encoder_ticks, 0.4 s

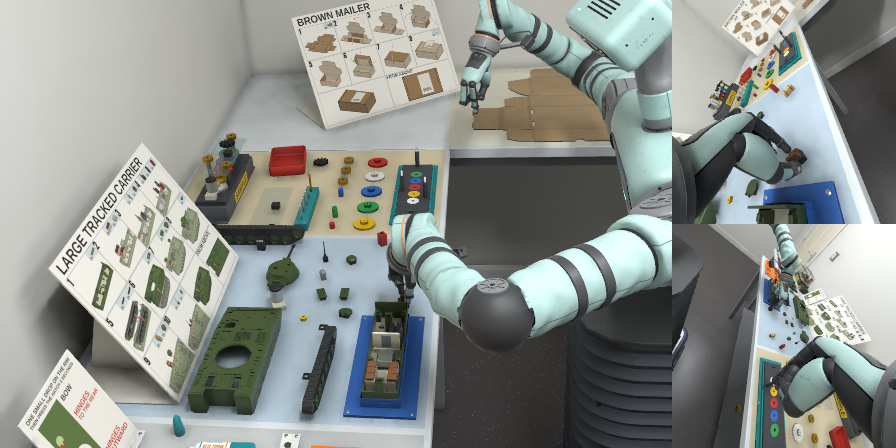R joints 14 78 36 120 149 -112 17, 387 -351 201, 0 0 -100, 54 84 0, 0, tips 18 37 68, 15 40 104, 5 36 62. L joints 88 62 -76 113 93 -51 24, 505 72 35, 0 0 -100, -46 89 0, 8, tips 12 -25 104, 13 -54 105, 5 -37 63. Torso joints 150. Base. Camera 367 1271 919, 17 -84 -52, -98 -15 -9
2211,2940,2461,3410,3740,768,2238,0,18,37,68,15,40,104,5,36,62,3047,2757,1182,3336,3108,1463,2324,8,12,-25,104,13,-54,105,5,-37,63,150,0,0,2048

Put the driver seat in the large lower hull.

2211,2940,2461,3410,3740,768,2238,0,18,37,67,14,40,105,5,37,62,3047,2757,1182,3336,3107,1463,2324,0,13,-31,104,13,-50,105,6,-36,62,150,0,0,2048
